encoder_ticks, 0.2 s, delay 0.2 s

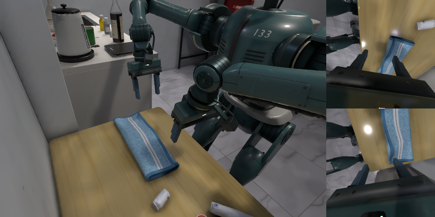R joints 114 52 -116 122 -75 64 -24, 380 -151 115, 1 25 -97, 100 -3 0, 70. L joints 106 43 -105 118 -77 67 -20, 388 98 117, -1 -25 -97, 100 -3 0, 70. Torso joints 324. Base. Camera 661 395 475, -44 -69 -57, -85 52 4
3349,2639,733,3439,1198,2775,1772,70,3251,2541,852,3390,1176,2812,1815,70,324,0,0,2048

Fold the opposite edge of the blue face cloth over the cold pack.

3427,2693,798,3416,1304,2901,1717,70,3321,2590,919,3372,1280,2920,1767,70,323,0,0,2048
